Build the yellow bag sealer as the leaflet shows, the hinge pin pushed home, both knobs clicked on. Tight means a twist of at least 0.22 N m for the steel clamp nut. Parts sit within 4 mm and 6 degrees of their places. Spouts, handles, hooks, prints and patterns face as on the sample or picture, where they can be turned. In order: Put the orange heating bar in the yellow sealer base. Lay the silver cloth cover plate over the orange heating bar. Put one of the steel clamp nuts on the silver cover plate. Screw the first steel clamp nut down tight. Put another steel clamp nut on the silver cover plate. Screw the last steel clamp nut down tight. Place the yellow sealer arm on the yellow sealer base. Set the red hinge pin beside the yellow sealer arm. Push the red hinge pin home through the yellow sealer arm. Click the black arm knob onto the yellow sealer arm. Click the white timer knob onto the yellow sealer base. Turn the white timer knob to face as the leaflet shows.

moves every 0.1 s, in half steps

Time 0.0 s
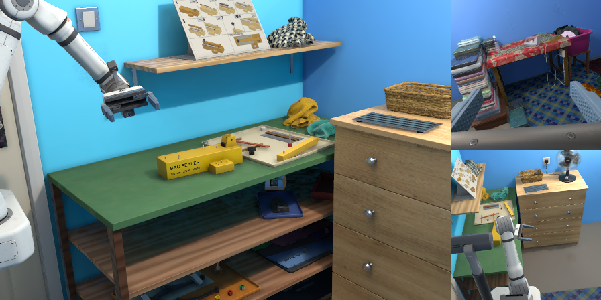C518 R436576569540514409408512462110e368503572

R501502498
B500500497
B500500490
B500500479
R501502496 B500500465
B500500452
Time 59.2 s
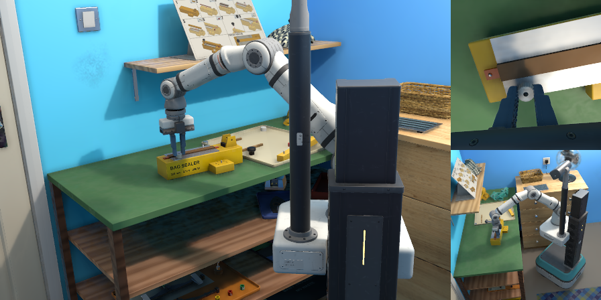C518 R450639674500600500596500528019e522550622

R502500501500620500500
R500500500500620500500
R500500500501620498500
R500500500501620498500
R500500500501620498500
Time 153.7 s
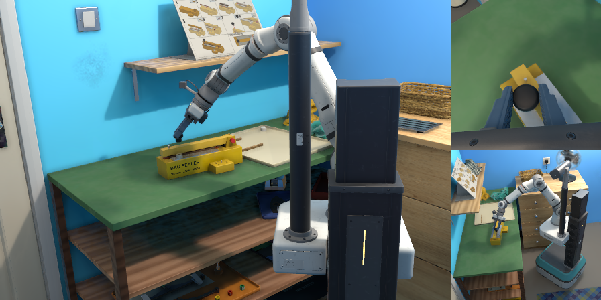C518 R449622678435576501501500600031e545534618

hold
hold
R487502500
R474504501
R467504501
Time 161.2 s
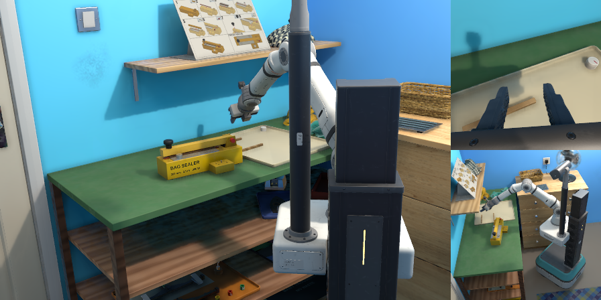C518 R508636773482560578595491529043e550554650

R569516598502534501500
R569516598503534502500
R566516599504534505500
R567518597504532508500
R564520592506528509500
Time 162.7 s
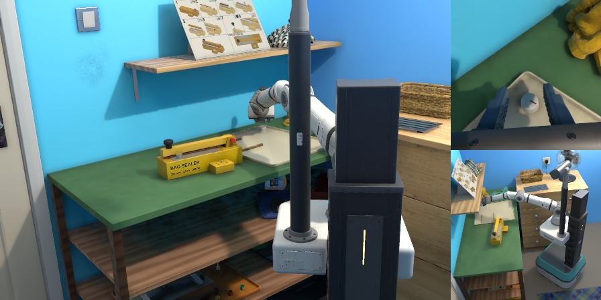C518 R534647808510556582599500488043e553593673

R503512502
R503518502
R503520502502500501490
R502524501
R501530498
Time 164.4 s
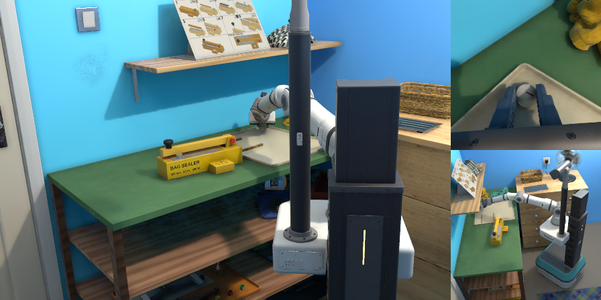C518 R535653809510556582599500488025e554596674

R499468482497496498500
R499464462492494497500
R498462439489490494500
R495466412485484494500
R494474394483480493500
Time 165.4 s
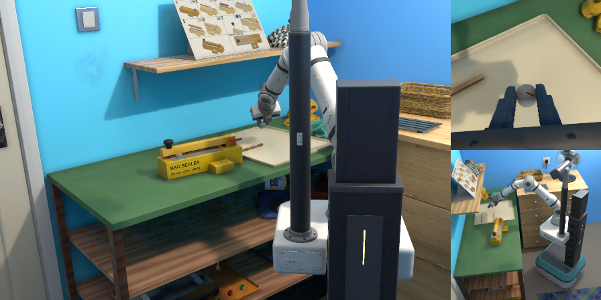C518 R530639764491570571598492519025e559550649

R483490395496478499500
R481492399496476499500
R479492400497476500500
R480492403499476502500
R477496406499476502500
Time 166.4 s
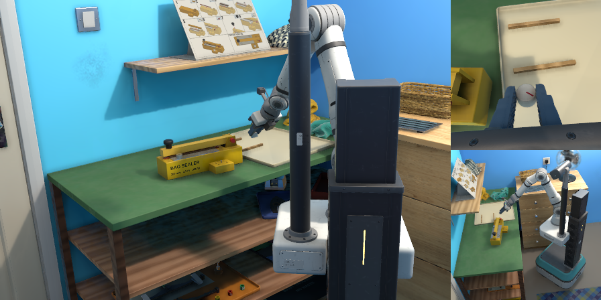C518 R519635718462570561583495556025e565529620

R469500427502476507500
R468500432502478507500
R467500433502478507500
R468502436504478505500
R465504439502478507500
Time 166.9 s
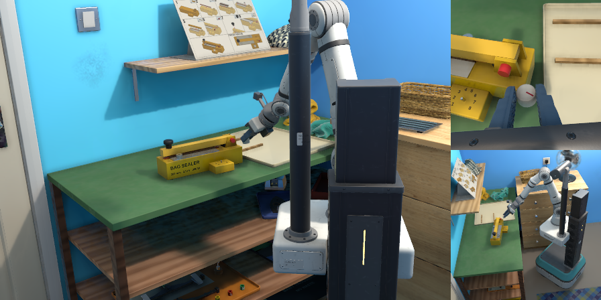C518 R509635698445565553568497573025e566526613

R464504444502476507500
R462506447504476508500
R462506450504478508500
R463508453502478507500
R464512458502480507500
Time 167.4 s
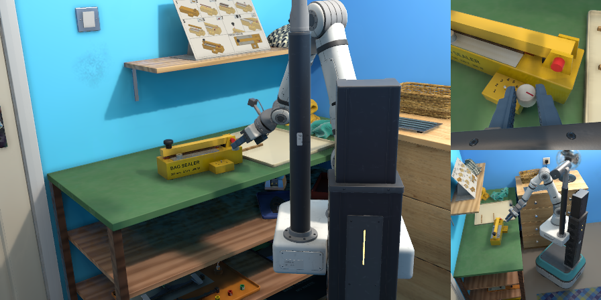C518 R499637685432560542552499586025e565526612

R466516465501482508500
R473518475502486507500
R480518483502490504500
R488516489500494503500
R496512495
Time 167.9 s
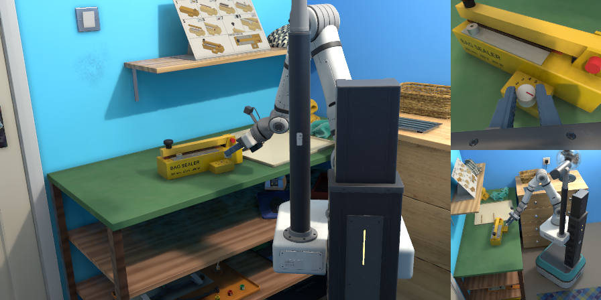C518 R493642680425556536543500590025e561528616

R500506500
hold
hold
hold
R490500503
R481502509
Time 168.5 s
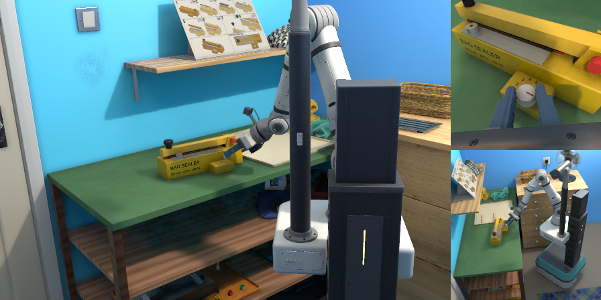C518 R492642680425556536543500590025e560529617

R473506513
R472508514
R477508511
R486508505
hold
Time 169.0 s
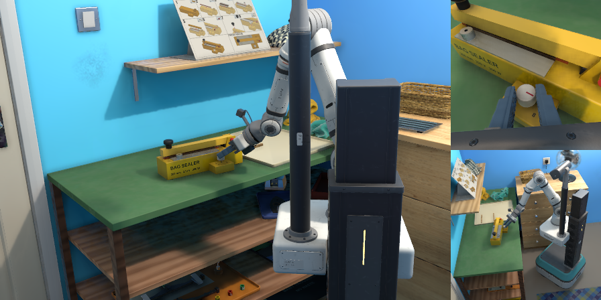C518 R486645683425556536543500590025e556531621

R499502502
hold
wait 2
R500502497
R498506499
R500510500
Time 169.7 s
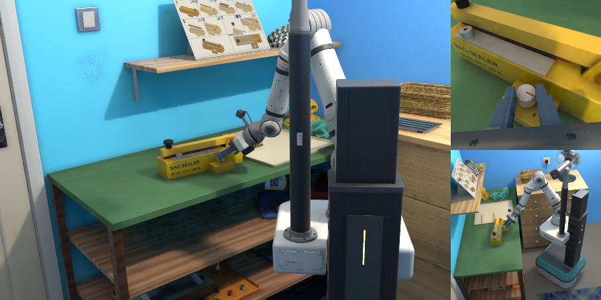C518 R486645683425556536543500590025e555532621

R500510500
R502514501
R502516501
hold
hold
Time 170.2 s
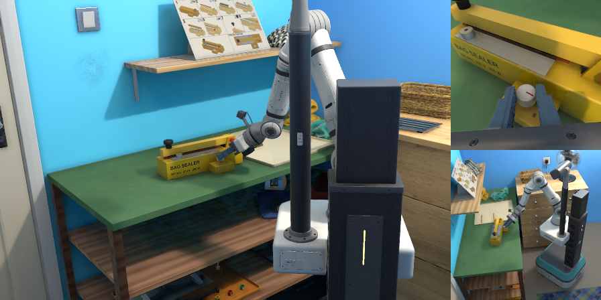C518 R486645683424554536543500590025e555532622

R502506501
R503500500
R503498500
R503498500
R503500500
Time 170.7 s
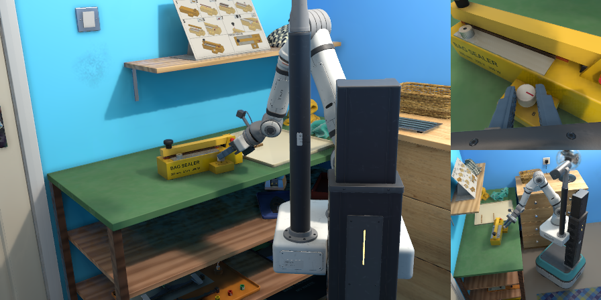C518 R487645683425556536543500590025e556532621

R500506500
R500508500
R500506500
hold
R500502500
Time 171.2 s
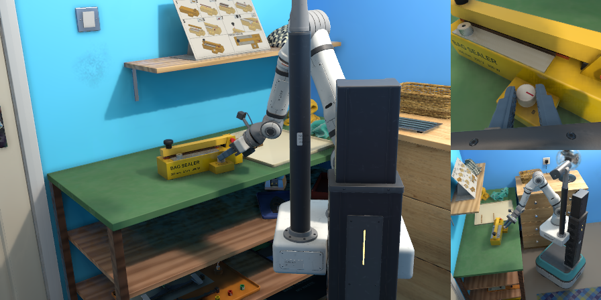C518 R487646683425556536543500590025e555532622

hold
hold
R500504500
R500510500
R500512500
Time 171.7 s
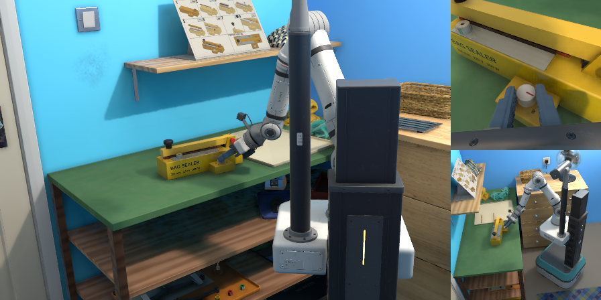C518 R487647683425555536543500590025e554533623

R500516500
R500520500
R500524500
R500526500
hold
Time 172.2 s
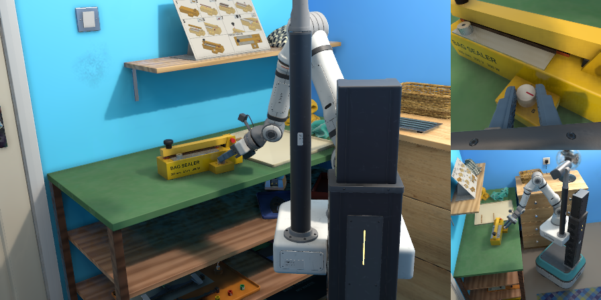C518 R487648683423553536543501590024e554534625

hold
R500520500
R500514500
R500506500
R500498500
hold
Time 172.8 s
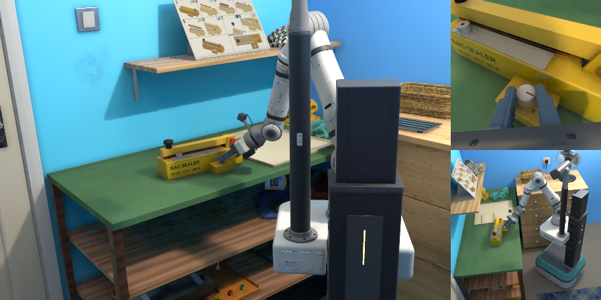C518 R487648683425555536543501590025e554533623

R500496500
hold
hold
R500498500
R500500500502500501510
R500500500500500500508
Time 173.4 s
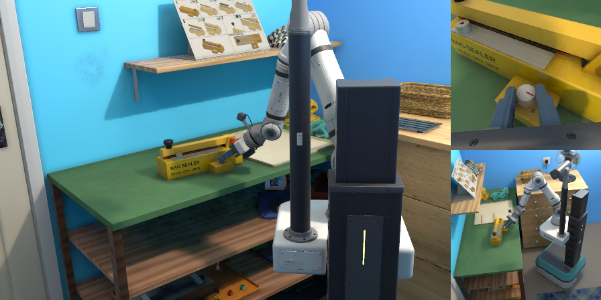C518 R487648683425556536543500590025e554533623

hold
hold
hold
hold
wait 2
R500494500
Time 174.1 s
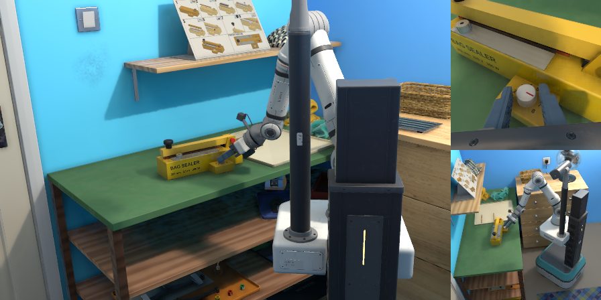C518 R487648683425556536543500590033e554533623

R500486500501498498500
R498480496502490497500
R496478495504480495500
R495482494504468491500
R494488491508458486500
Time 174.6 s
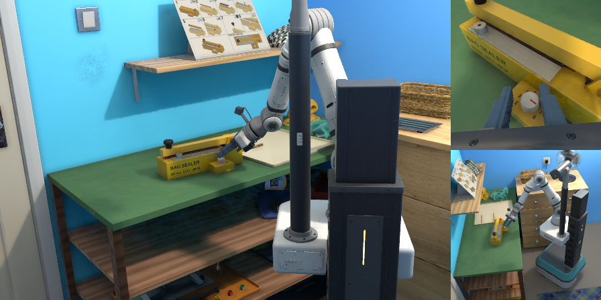C518 R486643682423559524526495596033e557531621

R494496488510450480500
R496502489513446475500
R497504490517444470500
R500504490519444467500
R502506491523444462500
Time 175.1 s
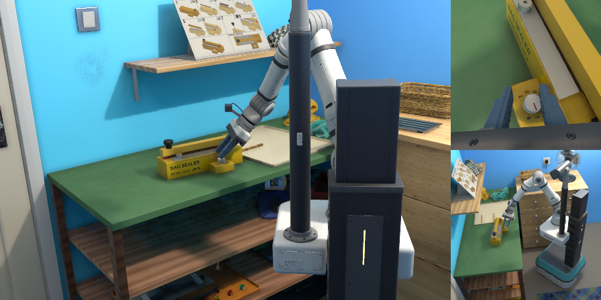C518 R485643679436576498475481595033e557532623

R504508495525444459500
R507506498529444454500
R507504500533446452500
R508502503537448453500
R508502506538450451500
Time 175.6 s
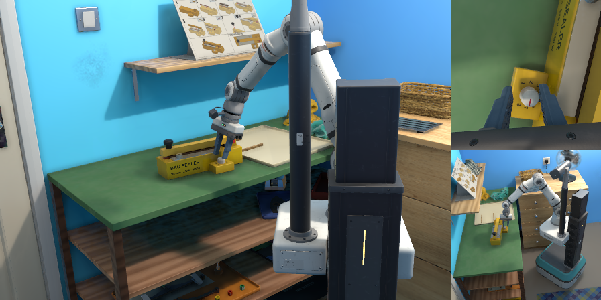C518 R486644679474597500425480563033e550533620

R508502509541450451500
R504500511543452452500
R503500510540458460500
R503500510534468468500
R502502507524478478500
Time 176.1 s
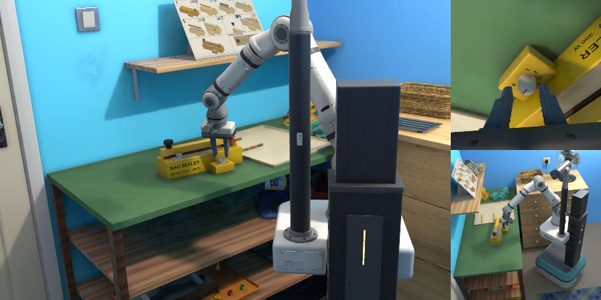C518 R487644681505595530404497527033e542534614

R502502504512486487500
R502502501505494494500
hold
hold
hold
R499502502
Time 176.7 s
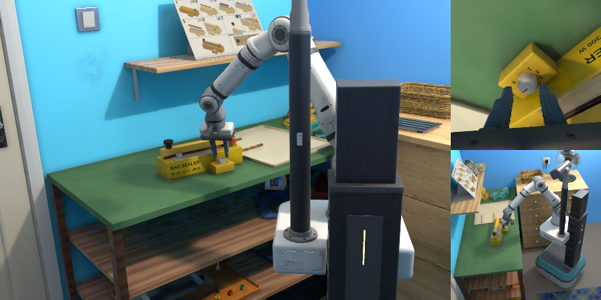C518 R487645682508594533403500523033e540534614

R499504502
R497506500
R497508500
R497518500
R500524500500502500468
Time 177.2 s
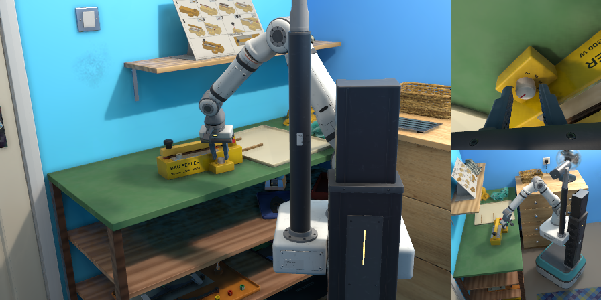C518 R486648682508594533403500523033e539535615

R501518498
hold
R500500500
hold
hold
R500500500500496500500
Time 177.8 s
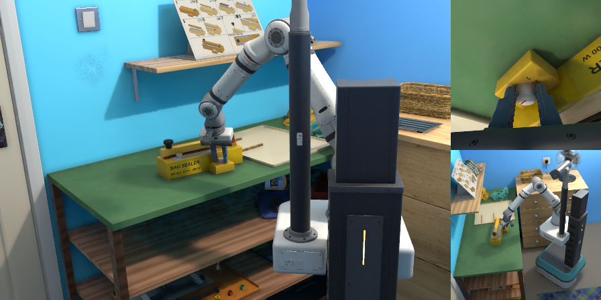C518 R486649682508594533403500524026e538536615

R500500500500486500500
R502500501500472500500
R502500501500450500500
R503500500500432500500
R503500500499420502500
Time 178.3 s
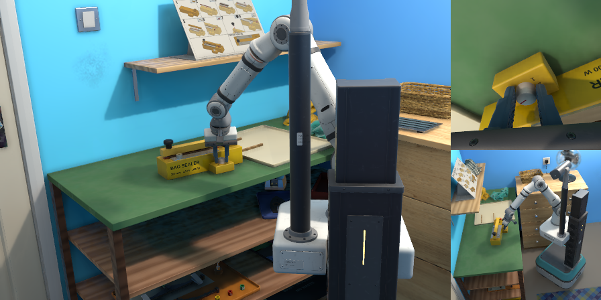C518 R486649682495594534401500486026e542534614

R503500500500416500500
R503500500500420500500
R503500500498426499500
R503500500498428499500
R501500498501428498500
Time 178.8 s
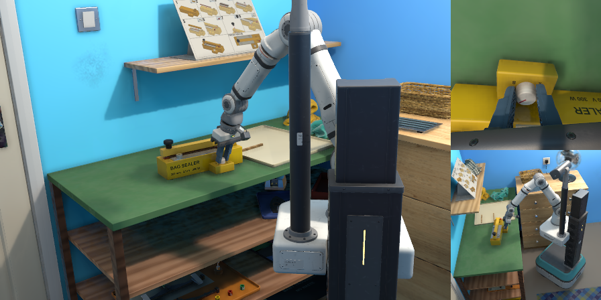C518 R487649682475594524430499429025e548532616

R501500498501430498500
R500500500500436500500
R500500500500446500500
R500500500501460498500
R498500499500474500500
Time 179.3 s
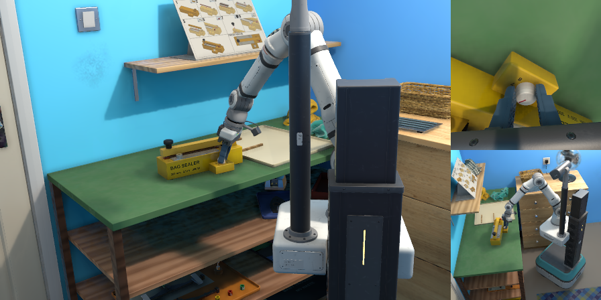C518 R487649683468594511466500406025e550533620

R498500499500486500500
hold
hold
R500500500500488500500
R500500500500476500500
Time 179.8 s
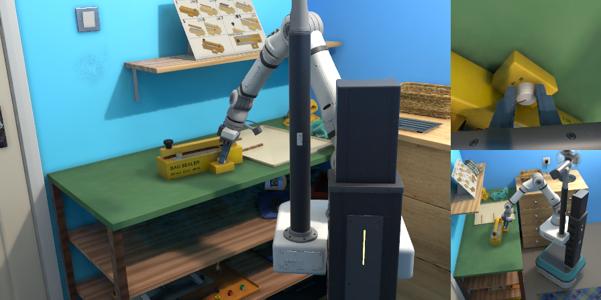C518 R487649683467594508475500403025e550533621

R502500501500466500500
R502500501500460500500
R500500500500464500500
R500500500502470501500
R500500500502482501500
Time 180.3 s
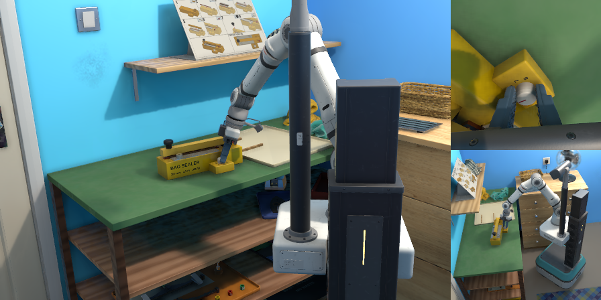C518 R488649683466594499502500400025e550535624

R500500500500492500500
hold
hold
R500500500500500500510
R500500500500500500504
R500498500
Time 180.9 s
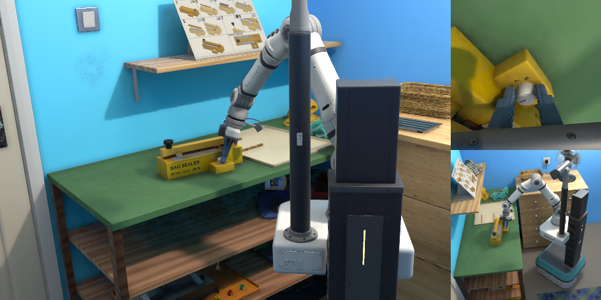C518 R488649683466594498504500400031e550535624

R503492500
R506482502
R514464495
R520446487500500500536
R529426474
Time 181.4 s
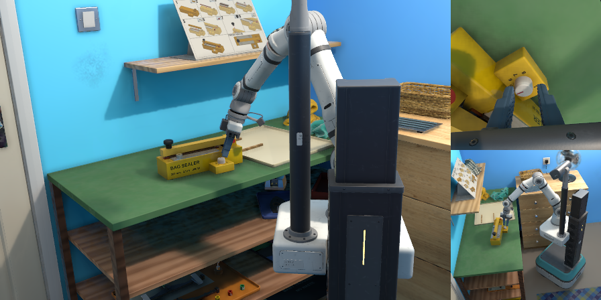C518 R490642682466594498504500400029e553532620

R533416465
R533416462
R529426464
R522448474
R515468484
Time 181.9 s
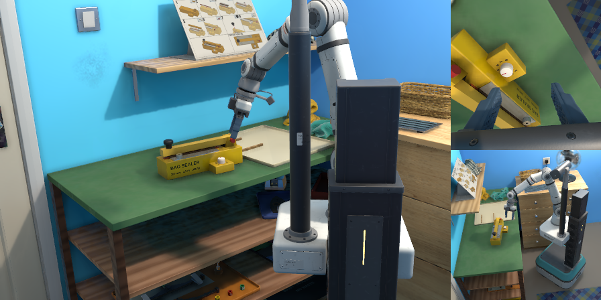C518 R498622673465594499504500400067e564524605

R505486494
R501496498
hold
hold
hold
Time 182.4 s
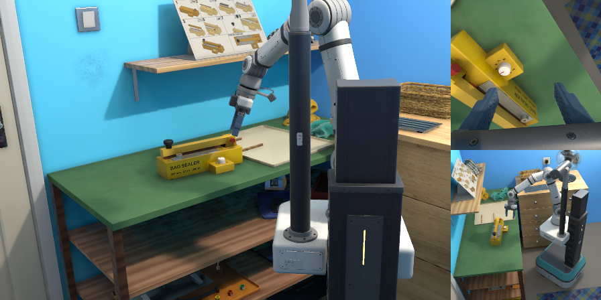C518 R499621672466594498504500400071e565523604

hold
hold
hold
hold
hold
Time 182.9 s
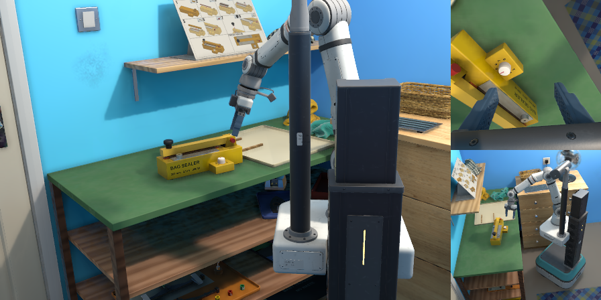C518 R499621672466594498504500400071e565523604

done
